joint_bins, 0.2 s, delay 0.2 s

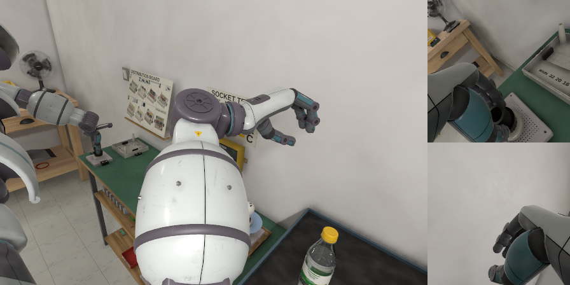R joints 60 76 -15 137 21 -78 64, 650 -429 562, 71 -25 -65, 61 -23 76, 25, tips 22 35 153, 30 80 155, 6 81 155. L joints 83 96 -92 114 42 -76 117, 453 700 73, -1 1 -100, -14 -99 -1, 30, tips 21 -32 153, 34 -82 155, 9 -82 154. Torso joints 496. Base. Camera 190 -689 772, 57 69 -45, 78 -62 4

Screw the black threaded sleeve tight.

128 128 128 128 128 128 128 54 128 128 128 128 128 128 128 128 128 116 138 133 122 135 185 64 31 128 128 128 128 128 128 128 128 128 128 128 128 128
